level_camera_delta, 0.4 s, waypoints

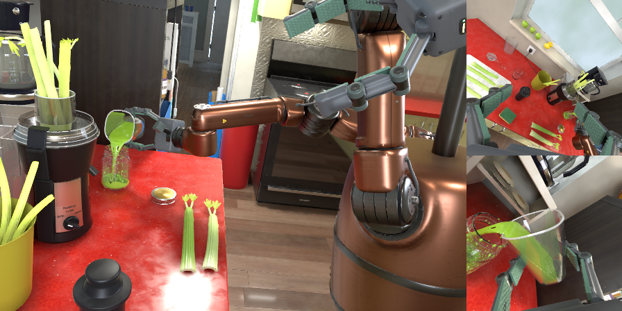R -265 412 1082, -89 12 44, 3 -95 31, 85. L 86 57 426, -83 55 8, -18 -40 90, 138. Camera 569, 6 39 92, 99 -15 0

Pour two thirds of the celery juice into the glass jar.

R500497498507500500494 L500500500
